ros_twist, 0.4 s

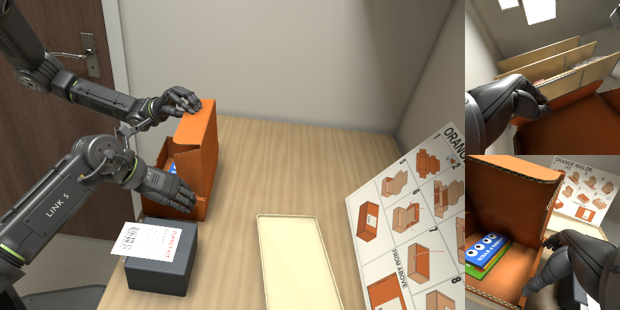R 410 -32 930, 15 40 -90, 93 -37 -1, 81, tips 14 -9 104, 17 83 106, 3 89 106, -10 90 102, -24 88 86. L 472 101 1056, 68 -73 -7, -7 3 -100, 0, tips 13 -33 105, 18 -42 105, 5 -44 106, -10 -44 103, -23 -43 93. Base. Camera 394 -565 1442, 21 77 -60, 97 -21 7

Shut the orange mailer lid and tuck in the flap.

right_twist: {linear: {x: 0.000, y: 0.000, z: 0.000}, angular: {x: 0.00, y: 0.00, z: 0.00}}
right_gripper: {position: 0.067}
right_thumb: {thumb_x: -0.002, thumb_y: -0.005, thumb_z: 0.000}
right_index: {index_x: 0.003, index_y: 0.000, index_z: -0.001}
right_middle: {middle_x: 0.000, middle_y: 0.000, middle_z: 0.000}
right_ring: {ring_x: 0.000, ring_y: 0.000, ring_z: 0.000}
right_little: {little_x: 0.000, little_y: 0.000, little_z: 0.000}
left_twist: {linear: {x: 0.000, y: 0.000, z: -0.002}, angular: {x: 0.00, y: -0.02, z: 0.00}}
left_gripper: {position: 0.000}
left_thumb: {thumb_x: 0.000, thumb_y: 0.000, thumb_z: 0.000}
left_index: {index_x: 0.001, index_y: -0.004, index_z: 0.002}
left_middle: {middle_x: 0.001, middle_y: 0.000, middle_z: -0.003}
left_ring: {ring_x: 0.000, ring_y: 0.000, ring_z: 0.000}
left_little: {little_x: 0.000, little_y: 0.000, little_z: 0.000}
cmd_vel: {linear: {x: 0.000, y: 0.000}, angular: {z: 0.000}}
